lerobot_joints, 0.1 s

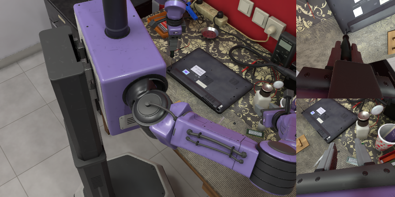R joints 111 57 38 103 3 -35 87, 511 -169 177, 20 79 -58, 97 -24 0, 42. L joints 91 80 72 137 49 94 -165, 343 265 161, 0 0 -100, -26 -97 0, 23. Torso joints 785. Base. Camera -107 -685 1096, 21 59 -78, 94 -34 -1
{"right_j1.pos": 111.4, "right_j2.pos": 57.5, "right_j3.pos": 37.6, "right_j4.pos": 102.8, "right_j5.pos": 3.3, "right_j6.pos": -35.4, "right_j7.pos": 87.4, "right_grip.pos": 44, "left_j1.pos": 91.0, "left_j2.pos": 80.5, "left_j3.pos": 72.4, "left_j4.pos": 137.4, "left_j5.pos": 49.3, "left_j6.pos": 94.4, "left_j7.pos": -165.3, "left_grip.pos": 25, "t1.pos": 784.6, "forward.pos": 0.0, "left.pos": 0.0, "turn_left.pos": 0.0}

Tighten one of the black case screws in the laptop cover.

{"right_j1.pos": 111.5, "right_j2.pos": 57.6, "right_j3.pos": 37.5, "right_j4.pos": 102.9, "right_j5.pos": 3.2, "right_j6.pos": -35.4, "right_j7.pos": 87.4, "right_grip.pos": 44, "left_j1.pos": 91.0, "left_j2.pos": 81.0, "left_j3.pos": 73.3, "left_j4.pos": 137.6, "left_j5.pos": 50.1, "left_j6.pos": 94.8, "left_j7.pos": -153.5, "left_grip.pos": 0, "t1.pos": 784.5, "forward.pos": 0.1, "left.pos": 0.0, "turn_left.pos": 0.0}
